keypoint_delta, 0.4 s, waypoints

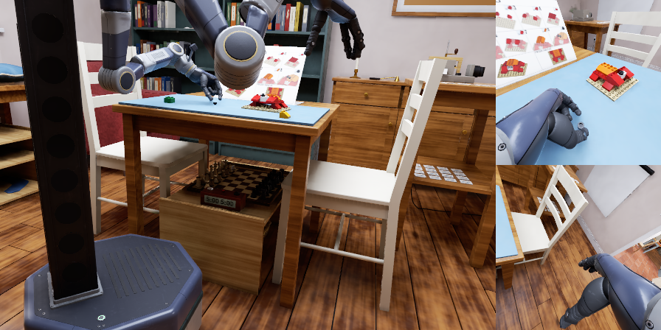R 199 -29 868, 0 100 0, 96 0 29, 96, tips 15 -12 123, 21 106 124, 4 106 125, -13 107 122, -28 104 102. L -125 152 1398, 39 81 -44, -74 0 -67, 15, tips 15 -26 124, 16 -69 126, 7 -43 74, -10 -40 66, -22 -39 60. Base. Camera 912, 2 30 96, 100 -5 0

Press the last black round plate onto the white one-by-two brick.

R501500499 L499509500498500497504500503t500500500i500499500m500500500r500500500l500500500 B500500500
